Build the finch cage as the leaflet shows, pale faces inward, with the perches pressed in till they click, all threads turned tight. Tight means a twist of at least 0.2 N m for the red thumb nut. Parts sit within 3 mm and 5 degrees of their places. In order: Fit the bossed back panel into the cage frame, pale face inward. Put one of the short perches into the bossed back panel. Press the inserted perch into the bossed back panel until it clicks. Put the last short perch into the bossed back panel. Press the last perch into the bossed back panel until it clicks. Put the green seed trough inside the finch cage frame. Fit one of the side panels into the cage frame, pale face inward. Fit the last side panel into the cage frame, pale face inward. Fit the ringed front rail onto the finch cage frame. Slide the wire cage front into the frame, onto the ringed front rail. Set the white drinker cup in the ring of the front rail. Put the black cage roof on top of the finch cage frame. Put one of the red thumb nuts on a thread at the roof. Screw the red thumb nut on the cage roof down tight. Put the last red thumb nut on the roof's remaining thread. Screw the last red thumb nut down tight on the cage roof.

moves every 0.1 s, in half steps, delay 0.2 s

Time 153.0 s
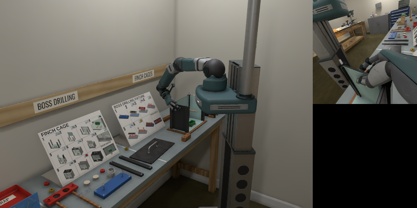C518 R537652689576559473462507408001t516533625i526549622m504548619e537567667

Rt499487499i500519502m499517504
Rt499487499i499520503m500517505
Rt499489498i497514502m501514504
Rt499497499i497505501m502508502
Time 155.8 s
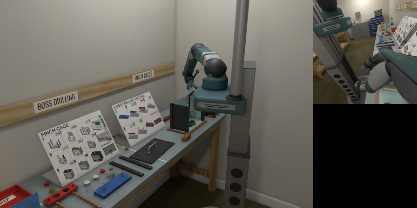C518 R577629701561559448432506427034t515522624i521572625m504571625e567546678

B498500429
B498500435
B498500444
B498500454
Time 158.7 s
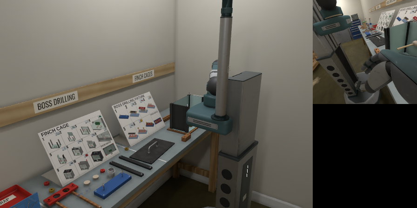C518 R618658699540559430411507455034t515522624i521572625m504571625e604575680

hold
hold
hold
R501472511505506488500
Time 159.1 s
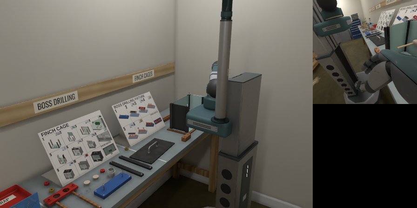C518 R618658698540559430411507455034t515522624i521572625m504571625e604576680

R500442524510512474500
R501418533515520465500
R500406540516524461500
R495400546520528456500
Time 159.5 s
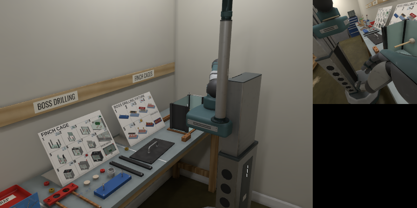C518 R618653701542558430410516460034t515522624i521572625m504571625e603571679

R484404552525530456500
R463418558533530457500
R442434563540528458500
R423454563544526464500
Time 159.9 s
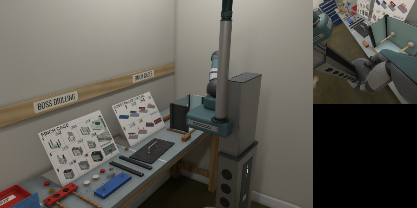C518 R617633711545555430414548482034t515522624i521572625m504571625e600557675

R415472561548522473500
R412484561551522478500
R416492562551526484500
R427506569549534490500
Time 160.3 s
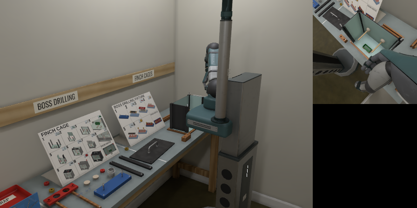C518 R602622724548563439430569517034t515522624i521572625m504571625e590544669

R440524575546544493500
R466548579540554497500
R491568577533560502500
R512582574526564504500
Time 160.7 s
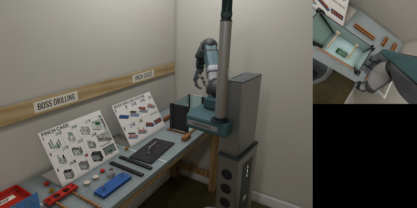C518 R584625742539580454448560561034t515522624i521572625m504571625e582540666

R520588571520566507500
R524592569519566509500
R527592566519566511500
R528592565518564513500
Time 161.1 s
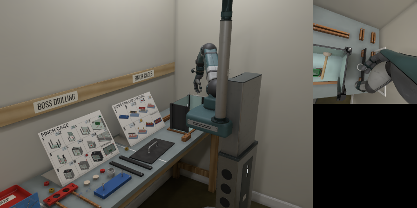C518 R585641757514588456482546587034t515522624i521572625m504571625e584552674

R528592565519564514500
R527592563519562514500
R525588559518560516500
R520572547514548515500
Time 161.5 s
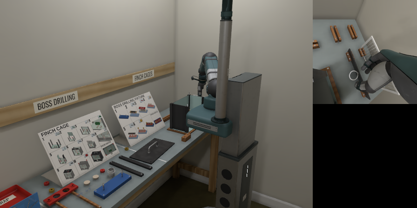C518 R588657770490593465516536592034t515522624i521572625m504571625e587564680

R516554533512534511500
R512530516508518507500
R506512505503508503500
hold
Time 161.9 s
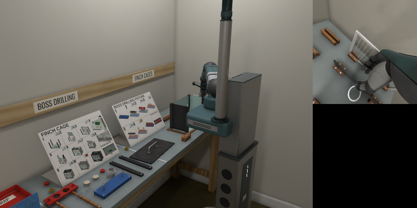C518 R591672781471594482544530584034t515522624i521572625m504571625e589580683

R501502498
hold
Rt500491500i500493500m500492500
Rt500485500i500484498m500482495
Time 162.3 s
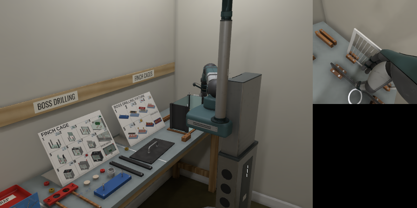C518 R592673782469594484547530583034t515522624i521572625m504571625e590581683

Ri500479494m500481492
Ri499479492m501481491
Ri499485493m501488494
hold
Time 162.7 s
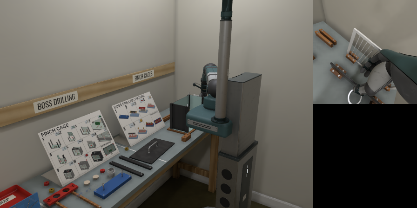C518 R592673782469594484547530583031t515510624i521557623m504555620e590581683

Ri500496498m500497498
hold
hold
hold
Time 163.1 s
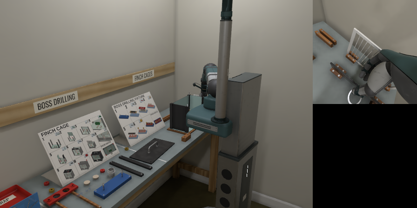C518 R592673782469594484547530583020t515507624i520541616m505543614e590581683

hold
R493518502500498500500
R488538505498496499500
R488548505
R492546503497498500500
R497542500
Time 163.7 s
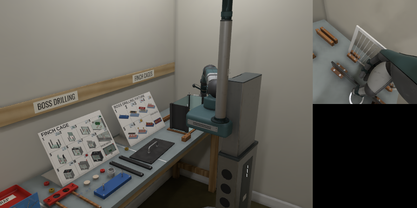C518 R590677782470594483546530584020t515507624i520541616m505543614e589585684

R498540499
R497534497
R495526493
R495514493
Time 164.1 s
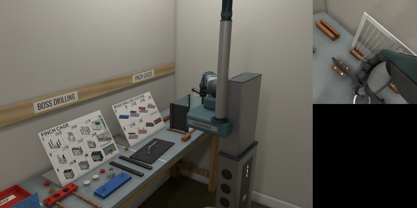C518 R589686782470593481545531584020t515507624i520541616m505543614e589596684

hold
hold
hold
Rt498515501
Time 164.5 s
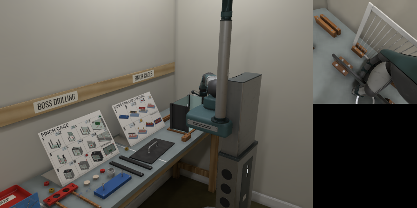C518 R589690782470593482545531584020t515507624i520541616m505543614e589597684

Rt498519500
Rt499519500
Rt501518498
Rt502518498
Rt502519496
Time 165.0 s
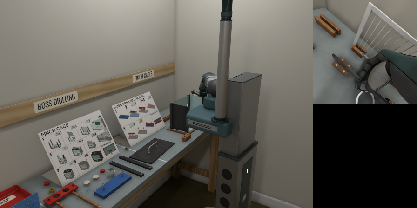C518 R589690782470593481545531584004t513523625i520541616m505543614e589597684

Rt502521495i499496498
Ri499493495m500498499
Rt501519495i499490494m500496499
Ri500489493m500494498
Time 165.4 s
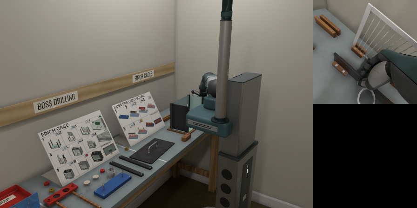C518 R589689781470593482545531584000t514529625i521544618m505544615e589597684

hold
hold
R498486499t502520495i500497498m500499498
R498466499i500495497m500498497
R499444502i500493496m500497496
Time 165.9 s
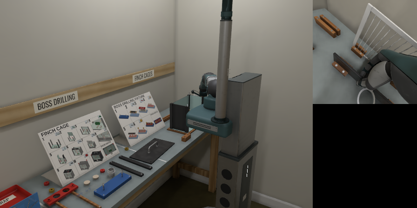C518 R589689782470593481545531584000t514529625i520543617m505544615e589597684

R500432500t501518495i499489494m500494495
R500430500i499489493m501492493
R500438500i499489492m501490493
R500462500
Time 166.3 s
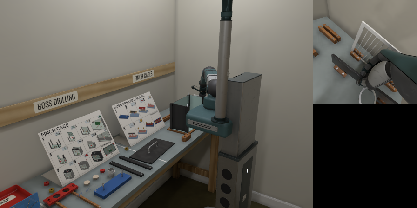C518 R589678782470594482545531584000t514530625i520544618m505545615e588587684

R500486500
hold
hold
R500472497
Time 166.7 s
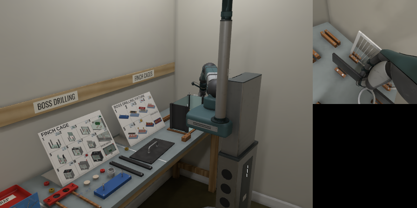C518 R589671782470593482545531584000t514529626i521543617m505543614e588580683

R500440494
R499412489
R499398483
R499390477
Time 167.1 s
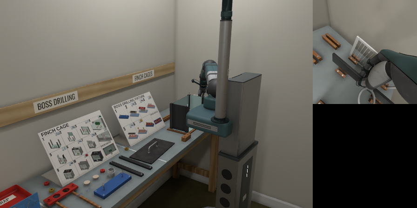C518 R589663781470594482545531584000t514529626i521543617m505543614e588575682

R494392471
R481396464500496500500
R463404460500492500500
R443418456498488499500
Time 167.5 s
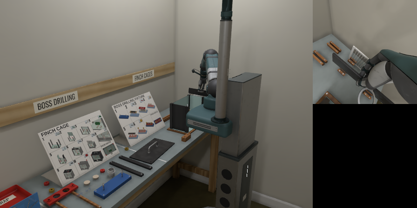C518 R588641776470594482545531584000t514529626i521543617m505543614e588557676

R426432451498484499500
R414450449501480498500
R406466450501478498500
R402480448501478498500
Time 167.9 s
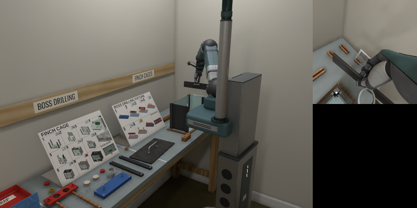C518 R575624766472594480537530588000t514528626i521543617m505543614e583540667

R397488447500476497500
R397496444500476497500
R398500443501476498500
R402502438501476498500
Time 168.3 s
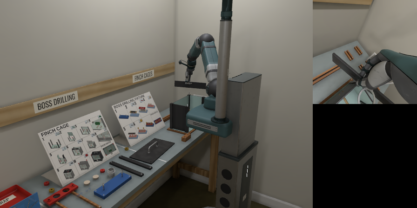C518 R555620755478595477521528594000t514528626i520543617m505543614e575531658

R405502435501474498500
R407502430501474498500
R410504424501474498500
R414504419501474498500
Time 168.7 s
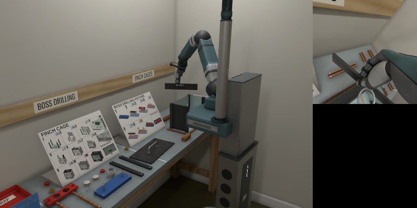C518 R535621741484595475504526596000t514528626i520543617m505543614e568526651

R417504419503474500500
R418504418503474500500
R419504416501474498500
R419504413501474498500
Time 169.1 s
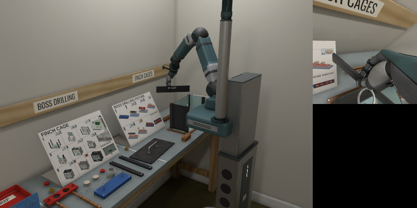C518 R516622723490596474483524596000t514528626i520543617m505543614e562520640

R423504412501474498500
R425502410500474500500
R426502409500474500500
R427504407502474501500
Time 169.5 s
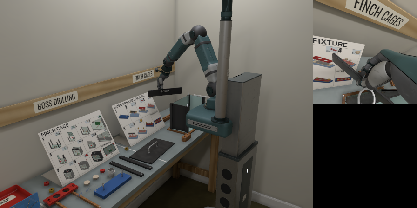C518 R502623707496596474467523592000t514528626i520543617m505543614e559518635

R429504406500474500500
R430502404500474500500
R431502403500474500500
R435500401500474500500
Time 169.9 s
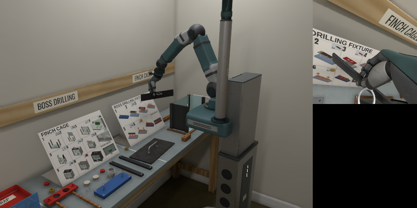C518 R488624688501597475450522584000t514528626i520543617m505543614e556516627

R437500399500474500500
R438500398500474500500
R442500396500474500500
R446500394500474500500
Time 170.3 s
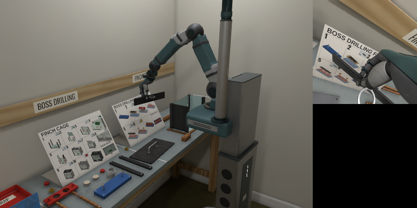C518 R475624667506597476435522573000t514528626i520543617m505543614e552515621

R449500394500474500500
R453500390499476502500
R459500389499476502500
R464500386500474500500
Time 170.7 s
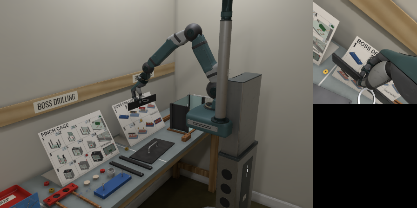C518 R463624643511597478421522557000t514528626i520543617m505543614e548515613

R468500384500474500500
R474500384500474500500
R480500384498476499500
R487500382498476499500
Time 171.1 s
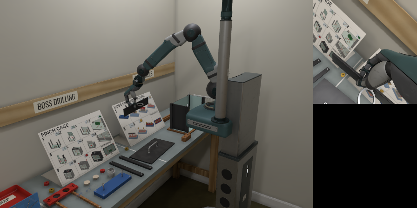C518 R458624623514597480412522543000t514528626i520543617m505543614e547515608

R492500381499474502500
R498498381499474502500
R503498381500476500500
R509500380498476499500
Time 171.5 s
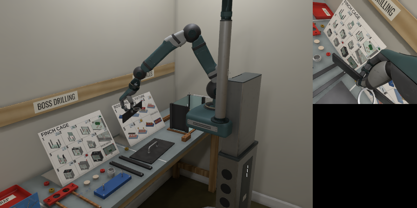C518 R455624599518597483406522526000t514528626i520543617m505543614e545515602

R513500381500474500500
R519500384500474500500
R525500384499476502500
R532500384497476500500
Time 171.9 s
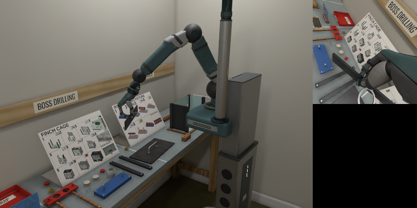C518 R458624575521597487403522508000t514528626i520543617m505543614e546515595

R536500386500474500500
R542500388500474500500
R548500391498474499500
R553498394498476499500
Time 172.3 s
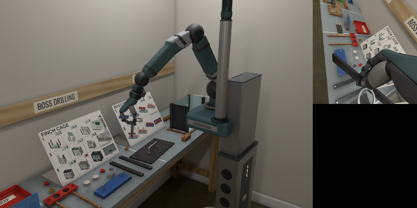C518 R464624552523597491403522489000t514528626i520543617m505543614e547515588

R556498397498476499500
R563500398500474500500
R567500402500474500500
R573500404500474500500
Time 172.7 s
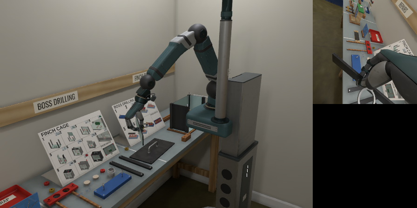C518 R475624531525597495407522472000t514528626i520543617m505543614e550515582

R575498409498476499500
R570500420498478499500
R560500438500482500500
R537500464500490500500
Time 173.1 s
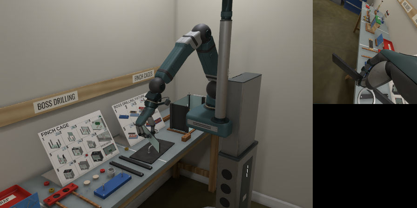C518 R490624512525597500414522455000t514528626i520543617m505543614e554515576

R516498485
hold
hold
R501500498500500500500 B500500499
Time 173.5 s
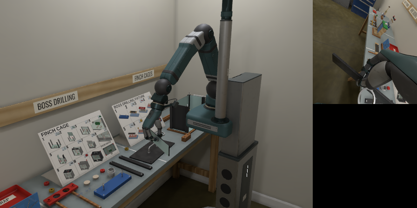C518 R496624506525597502417522449000t514528626i520543617m505543614e556515573

R500500500 B499500496
B496500490
B493500483
B489500476
B486500470
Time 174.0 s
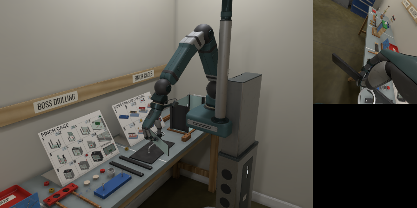C518 R495624507525597501416522450000t514528626i520543617m505543614e556515573

B484501463
R499498502 B482501456
B479501451
B476501446
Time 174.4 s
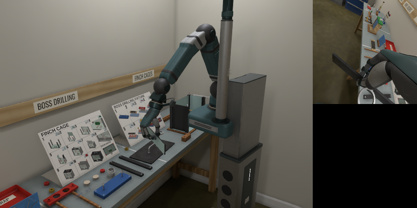C518 R493624512525597499412522457000t514528626i520543617m505543614e559515573

B474501440
B472502435
B470502430
R501500503 B468502427
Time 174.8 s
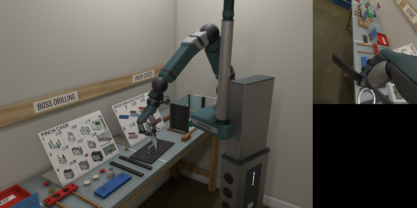C518 R489624522525597495407522472000t514528626i520543617m505543614e563515571

B466502424
B465503420
R500500502 B465503418
B464503417
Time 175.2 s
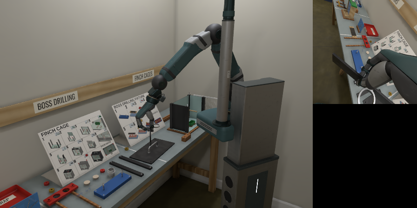C518 R486624536523597490403522492000t514528626i520543617m505543614e569515568

B463503416
B462503414
B462503414
B463503414
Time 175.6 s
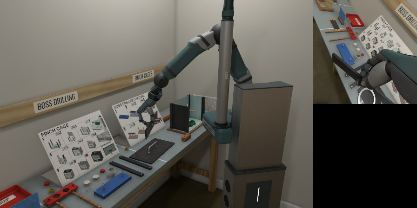C518 R486624553520597485404522517000t514528626i520543617m505543614e575515563

B463503414
B464503417
B464503418
B466503421
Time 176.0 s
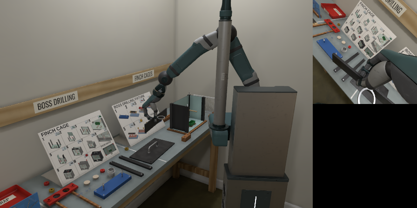C518 R491624569515597480411522541000t514528626i520543617m505543614e580515557

B467503425
B468503429
B470503433
B472502437
